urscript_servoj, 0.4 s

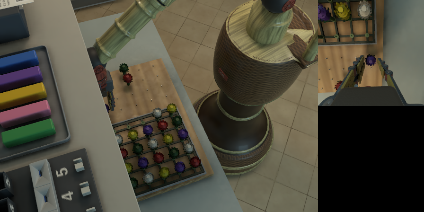R joints 5 39 25 65 0 50 -84, 741 -56 94, 0 0 -100, 98 -18 0, 43. Torso joints 260. Camera 941 637 1272, -28 -43 -86, -86 51 2
servoj([0.0798, 0.6802, 0.4377, 1.1373, -0.0015, 0.8810, -1.4680])
rq_move(171)
set_torso([0.260])

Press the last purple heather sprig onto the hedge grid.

servoj([0.0790, 0.7056, 0.4496, 1.1311, -0.0015, 0.8488, -1.4670])
rq_move(166)
